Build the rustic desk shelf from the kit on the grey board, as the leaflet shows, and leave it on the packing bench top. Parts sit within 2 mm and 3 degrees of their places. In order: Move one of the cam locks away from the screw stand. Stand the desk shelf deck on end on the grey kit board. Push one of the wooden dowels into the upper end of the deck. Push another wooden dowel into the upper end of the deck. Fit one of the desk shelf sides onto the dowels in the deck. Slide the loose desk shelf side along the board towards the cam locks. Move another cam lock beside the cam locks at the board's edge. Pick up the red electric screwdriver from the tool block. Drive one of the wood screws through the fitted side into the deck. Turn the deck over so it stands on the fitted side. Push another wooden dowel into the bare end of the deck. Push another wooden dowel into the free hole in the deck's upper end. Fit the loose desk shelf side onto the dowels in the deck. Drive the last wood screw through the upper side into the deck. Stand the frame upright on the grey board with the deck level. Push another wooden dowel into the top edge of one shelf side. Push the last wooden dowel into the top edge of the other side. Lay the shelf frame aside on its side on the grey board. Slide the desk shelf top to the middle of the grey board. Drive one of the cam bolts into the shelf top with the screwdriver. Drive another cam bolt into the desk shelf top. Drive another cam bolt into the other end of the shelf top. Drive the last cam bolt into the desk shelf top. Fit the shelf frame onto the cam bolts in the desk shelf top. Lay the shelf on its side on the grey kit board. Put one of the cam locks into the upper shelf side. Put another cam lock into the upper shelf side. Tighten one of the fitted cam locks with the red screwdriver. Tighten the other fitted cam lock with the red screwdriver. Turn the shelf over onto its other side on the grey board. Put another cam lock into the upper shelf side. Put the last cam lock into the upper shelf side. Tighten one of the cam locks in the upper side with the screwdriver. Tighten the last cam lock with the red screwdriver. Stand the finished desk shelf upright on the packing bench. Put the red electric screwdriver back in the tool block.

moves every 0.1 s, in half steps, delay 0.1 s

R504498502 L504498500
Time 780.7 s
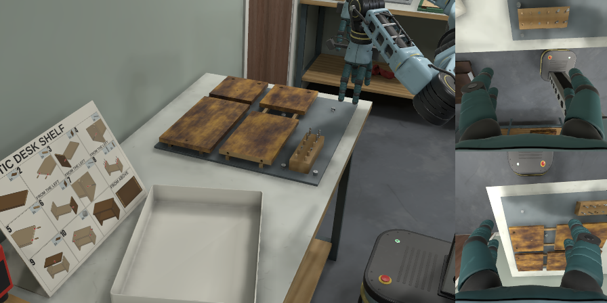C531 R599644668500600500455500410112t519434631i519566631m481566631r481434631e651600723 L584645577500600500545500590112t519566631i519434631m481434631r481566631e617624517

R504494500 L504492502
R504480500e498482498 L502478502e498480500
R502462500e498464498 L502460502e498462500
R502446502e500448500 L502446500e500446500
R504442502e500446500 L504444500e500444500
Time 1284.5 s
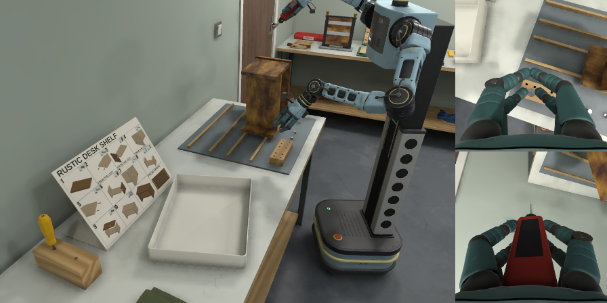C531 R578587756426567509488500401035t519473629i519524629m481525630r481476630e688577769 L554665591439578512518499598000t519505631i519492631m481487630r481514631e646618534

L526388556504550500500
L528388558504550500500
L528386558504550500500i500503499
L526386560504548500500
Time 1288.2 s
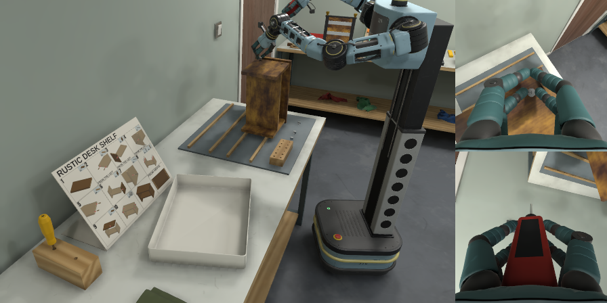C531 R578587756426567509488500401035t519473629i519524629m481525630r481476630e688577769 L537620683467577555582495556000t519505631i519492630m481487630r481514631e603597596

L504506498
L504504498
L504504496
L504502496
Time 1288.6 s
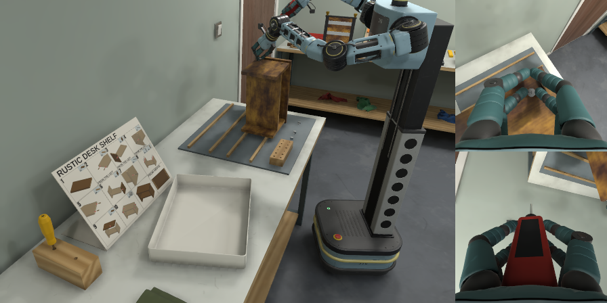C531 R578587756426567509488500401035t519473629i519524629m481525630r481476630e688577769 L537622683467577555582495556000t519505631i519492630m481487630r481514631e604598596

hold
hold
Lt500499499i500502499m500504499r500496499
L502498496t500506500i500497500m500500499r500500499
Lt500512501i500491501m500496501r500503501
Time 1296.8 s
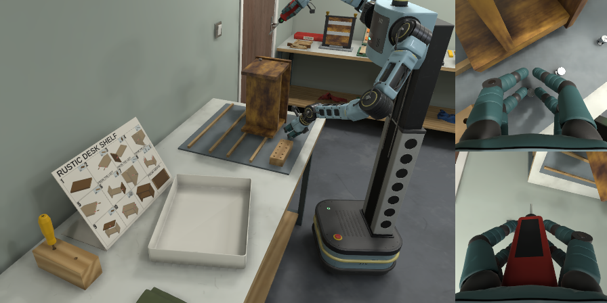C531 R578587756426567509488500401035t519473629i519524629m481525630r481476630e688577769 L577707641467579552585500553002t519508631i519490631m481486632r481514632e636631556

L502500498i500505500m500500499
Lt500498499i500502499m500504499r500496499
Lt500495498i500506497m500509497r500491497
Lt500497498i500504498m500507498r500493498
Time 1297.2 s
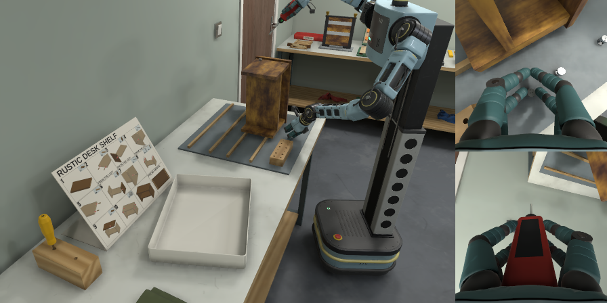C531 R578587756426567509488500401035t519473629i519524629m481525630r481476630e688577769 L577707641467579552585500553000t519505631i519492631m481488631r481514631e636631556

Li500504498
Lr500494498
hold
L502496498
L502486498
L502474498e494490488
L506452496e496486478
L510434494e498480470
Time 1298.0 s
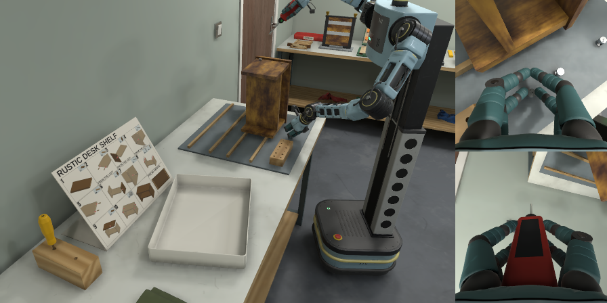C531 R578587756426567509488500401035t519473629i519524629m481525630r481476630e688577769 L577704641467579552585500553000t519505631i519492631m481488631r481514631e635630554

L514406494e500476462
L516386498e498472460
L516372502e492470464
L512366508502500500500e486468472
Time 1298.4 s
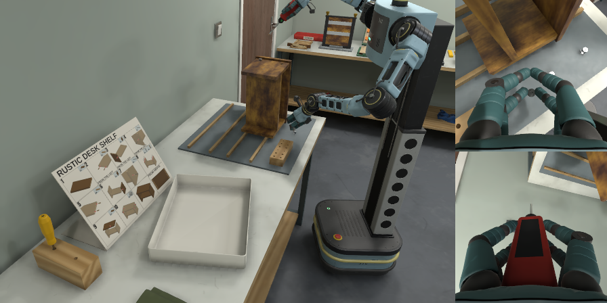C531 R578587756426567509488500401035t519473629i519524629m481525630r481476630e688577769 L579689641467579552585500553000t519505631i519492631m481488631r481514631e635625548

L510366512e480468480
L508366514502498498500e474470488
L508366512502498498500i500503498
L508364512504498498500
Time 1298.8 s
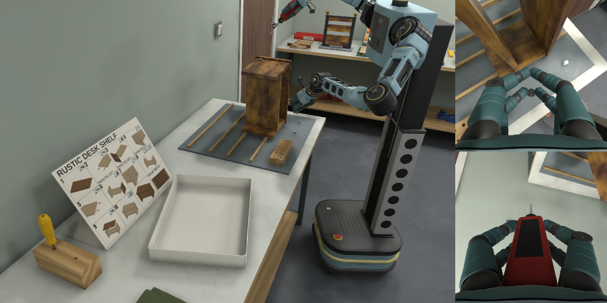C531 R578587756426567509488500401035t519473629i519524629m481525630r481476630e688577769 L580666643467578552584499554000t519505631i519492631m481488631r481514631e632620545

L508364514
L508366514504500498500
L508366514e452464516
L508366514504498498500t500498499
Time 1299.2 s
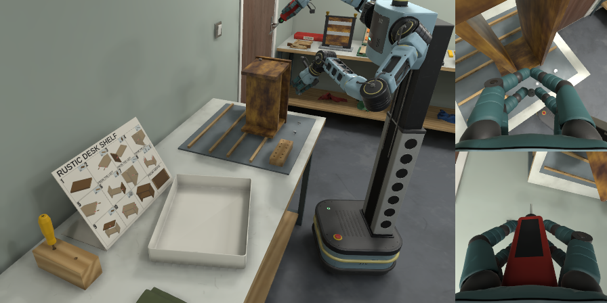C531 R578587756426567509488500401035t519473629i519524629m481525630r481476630e688577769 L581643645467578554584498555000t519505631i519492630m481488631r481514631e625615546

L504366516
L496372524
L474392542502500500500
L451420562
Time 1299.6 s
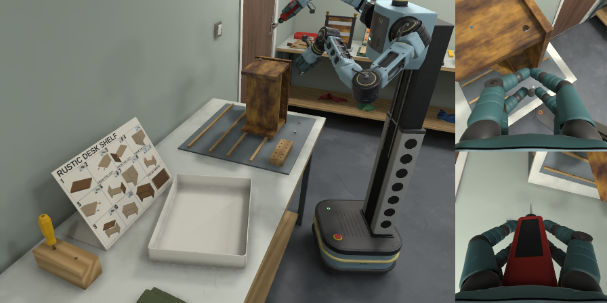C531 R578587756426567509488500401035t519473629i519524629m481525630r481476630e688577769 L581621649467577554583496556000t519505631i519492630m481488631r481514631e616609552

L433454575
L427482575502498500500
L435498565
L448502548
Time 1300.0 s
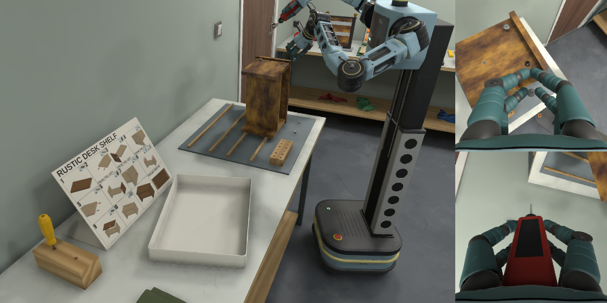C531 R578587756426567509488500401035t519473629i519524629m481525630r481476630e688577769 L570614661468578554583495556000t519505631i519492630m481488631r481514631e607605567

L470502528
hold
hold
hold
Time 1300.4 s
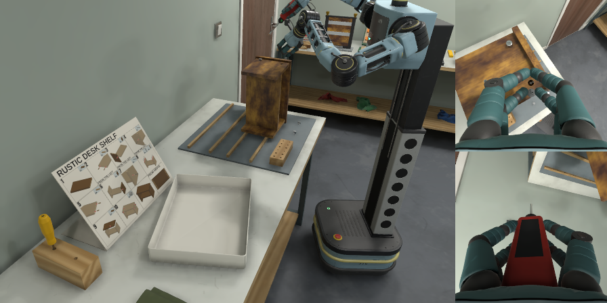C531 R578587756426567509488500401035t519473629i519524629m481525630r481476630e688577769 L564614667468577555583495556000t519505631i519492630m481488631r481514631e606604571

hold
hold
hold
L498504504
L492510512
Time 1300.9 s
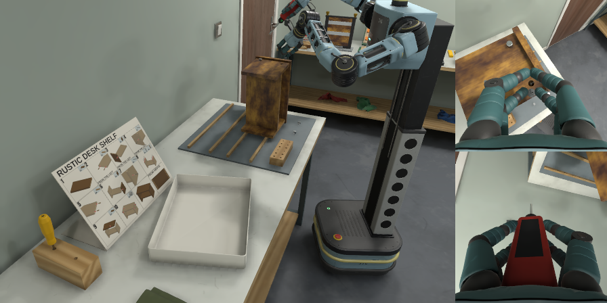C531 R578587756426567509488500401035t519473629i519524629m481525630r481476630e688577769 L564614667467577555583495556000t519505631i519492630m481488631r481514631e606604571

L488520520e496498516
L486526522
L492528516t500499499
L496524508
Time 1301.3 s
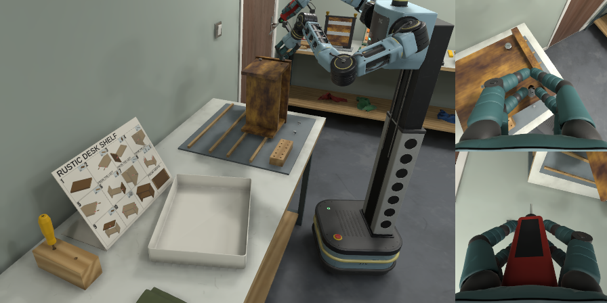C531 R578587756426567509488500401035t519473629i519524629m481525630r481476630e688577769 L562617670467577555583495556000t519505631i519492630m481488631r481514631e606604574

L502518500
L504512496
L504508496
Lt500498499
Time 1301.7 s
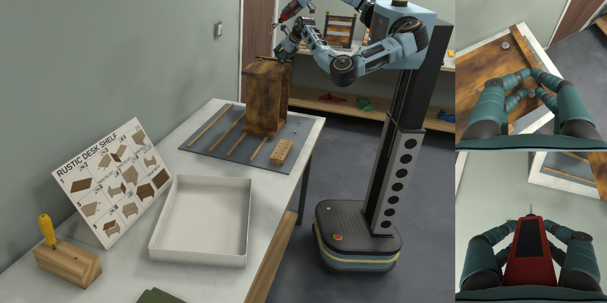C531 R578587756426567509488500401035t519473629i519524629m481525630r481476630e688577769 L561621671467577555583495556000t519505630i519492630m481488631r481514631e606606574

L502504498
hold
hold
hold
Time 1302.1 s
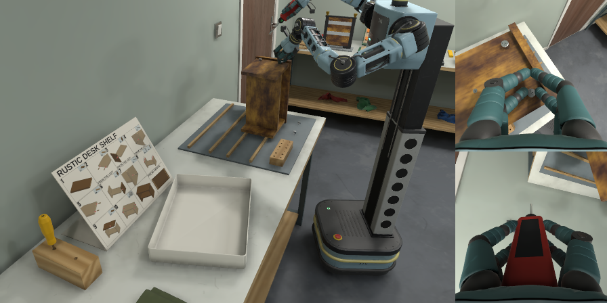C531 R578587756426567509488500401035t519473629i519524629m481525630r481476630e688577769 L561622671467577555583495556000t519505630i519492630m481488631r481514631e606606574

Lt500499500i500502499m500505498r500495498
Lt500505501i500497500m500501499r500499499
Lt500512501i500491501m500496500r500503500
Lt500513501i500489501m500494500r500505500
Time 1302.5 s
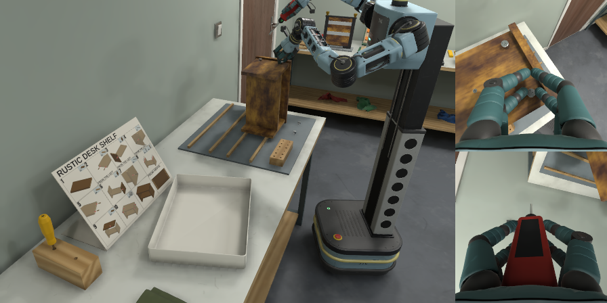C531 R578587756426567509488500401035t519473629i519524629m481525630r481476630e688577769 L561622671467577555583495556005t519510631i519489630m481486631r481514631e606606574

L504492498i500492501m500494500r500505500
L502488498t500503500m500495500r500505500
L502488498i500499500m500498500r500503500
L502492496r500501500
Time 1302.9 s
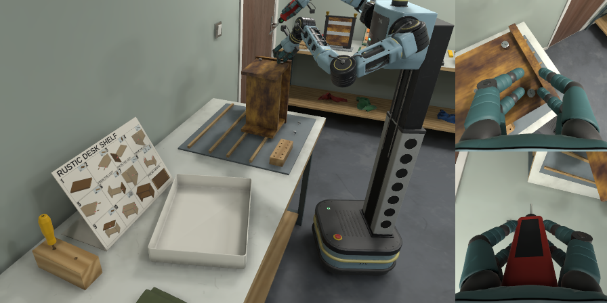C531 R578587756426567509488500401035t519473629i519524629m481525630r481476630e688577769 L561620671467577555583495556021t519519631i519482631m481481631r481520631e606605574

Lm500501500r500499500
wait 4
L504498498
hold
hold
L504484496t500509500i500491500m500491500r500508500
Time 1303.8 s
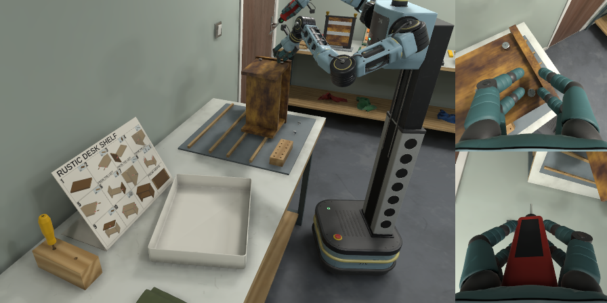C531 R578587756426567509488500401035t519473629i519524629m481525630r481476630e688577769 L561620671467577555583495556021t519519631i519482631m481481631r481519631e606605574

L506470494
L522456488m500493500r500507500
L544454480
L570466467500502502500
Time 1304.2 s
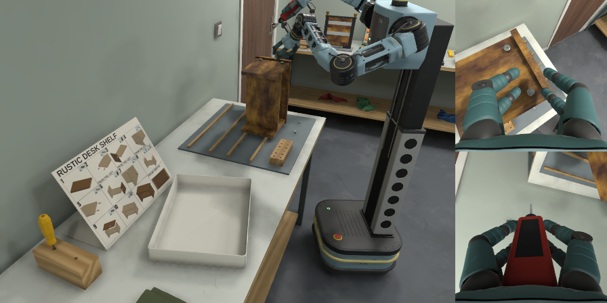C531 R578587756426567509488500401035t519473629i519524629m481525630r481476630e688577769 L563615670467577555583495556037t519527631i519474631m481473631r481526631e606604573

L586486457498504508500
L580516453492510526500
L560542454488518546500
L536562458485524562500e539522424
